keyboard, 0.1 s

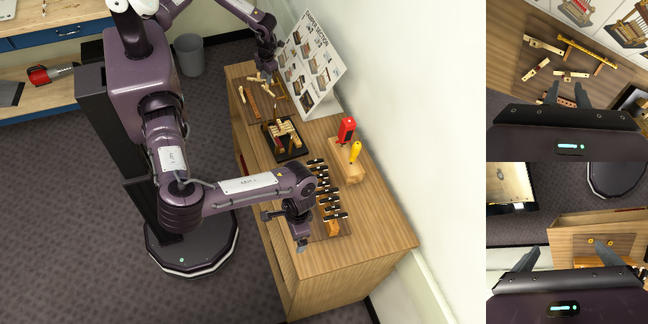R 107 1017 415, 0 100 0, -26 0 96, 110. L 55 1145 1200, 0 100 0, 58 0 -81, 30. Base. Camera 1229, -4 83 55, 100 4 0

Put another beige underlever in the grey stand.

L> a1 f4
